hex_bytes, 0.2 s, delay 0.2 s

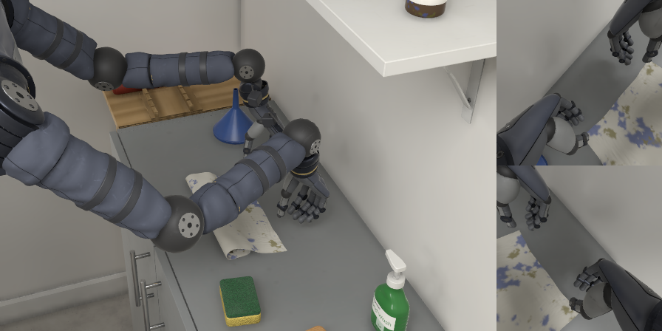R 95 1006 1183, -40 91 -14, 70 40 59, 20, tips 15 29 125, 21 64 126, 4 65 126, -13 65 122, -28 67 109. L 29 1005 1365, -40 91 -15, -91 -40 -1, 21, tips 15 -29 124, 21 -65 125, 4 -65 125, -12 -65 122, -27 -67 109. Base. Camera 1067, 1 60 80, 100 -1 0

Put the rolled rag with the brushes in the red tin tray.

80C7DB7E37EA8017FEC9D8008008008008008008008008008008008008008008008078207E481A7ED801C8C800800800800800800800800800800800800800800800800800800
